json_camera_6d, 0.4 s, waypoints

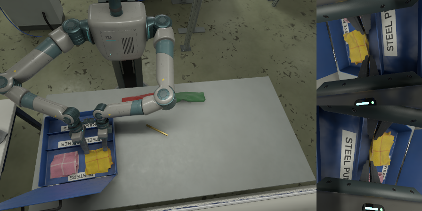R -412 264 1122, 11 82 56, 18 53 -82, 4. L -310 250 1136, -7 84 53, -18 -53 83, 5. Base. Camera 2045, 4 -45 -89
{"right": {"position": [-0.412, 0.264, 1.122], "rotation": [0.976, -0.195, 0.092, 0.185, 0.534, -0.825], "gripper": 0.004}, "left": {"position": [-0.310, 0.250, 1.136], "rotation": [-0.981, 0.042, -0.189, -0.182, -0.535, 0.825], "gripper": 0.005}, "base": [0.000, 0.000, 0.000]}

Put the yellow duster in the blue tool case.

{"right": {"position": [-0.413, 0.263, 1.125], "rotation": [0.977, -0.194, 0.093, 0.185, 0.535, -0.824], "gripper": 0.006}, "left": {"position": [-0.310, 0.249, 1.138], "rotation": [-0.981, 0.044, -0.188, -0.182, -0.535, 0.825], "gripper": 0.007}, "base": [0.000, -0.001, 0.000]}
